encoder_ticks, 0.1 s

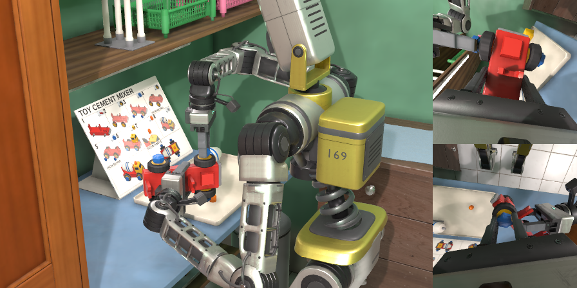R joints 97 7 -82 107 -80 96 -99, 309 44 251, 0 0 -100, -34 94 0, 30. L joints -12 22 1 121 -76 65 -161, 343 86 177, 26 -97 0, 0 0 -100, 70. Torso joints 392. Base. Camera -505 1361 913, 47 -79 -38, -86 -50 -1
3154,2129,1114,3267,1135,3145,923,30,1913,2297,2055,3425,1186,2791,213,70,392,0,0,2048

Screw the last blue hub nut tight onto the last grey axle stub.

3181,2134,1089,3270,1152,3115,1225,25,1912,2296,2055,3425,1187,2791,212,60,392,0,0,2048
